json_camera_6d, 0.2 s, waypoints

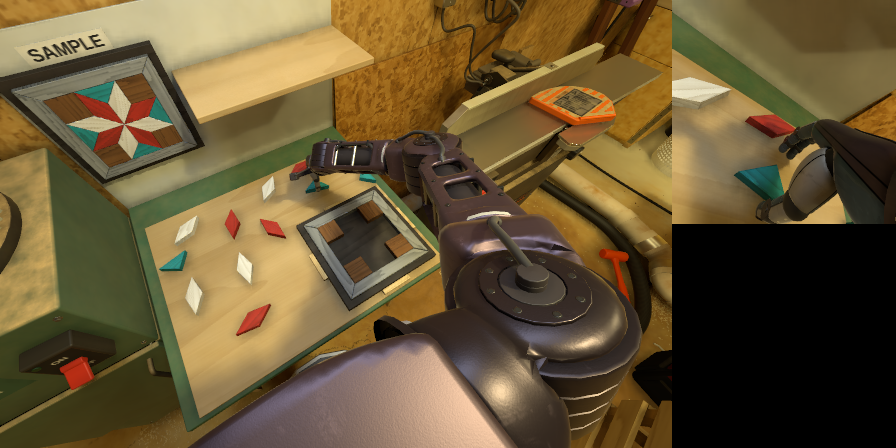R -63 -134 821, 0 53 85, -28 -82 51, 57, tips 12 4 104, 20 74 105, 6 74 105, -8 34 55, -18 33 50. Base. Head -32 58. Camera 676, 0 -53 -85
{"arm": {"position": [-0.063, -0.134, 0.821], "rotation": [-0.961, 0.237, -0.143, -0.277, -0.817, 0.506], "gripper": 0.057, "thumb": [0.012, 0.004, 0.104], "index": [0.020, 0.074, 0.105], "middle": [0.006, 0.074, 0.105], "ring": [-0.008, 0.034, 0.055], "little": [-0.018, 0.033, 0.050]}, "base": [0.000, 0.000, 0.000], "head": [-0.557, 1.013]}

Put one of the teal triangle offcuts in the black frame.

{"arm": {"position": [-0.061, -0.134, 0.824], "rotation": [-0.959, 0.245, -0.142, -0.283, -0.815, 0.505], "gripper": 0.041, "thumb": [0.013, 0.012, 0.105], "index": [0.020, 0.064, 0.105], "middle": [0.006, 0.065, 0.105], "ring": [-0.008, 0.034, 0.054], "little": [-0.018, 0.033, 0.050]}, "base": [0.000, 0.000, -0.001], "head": [-0.553, 1.013]}
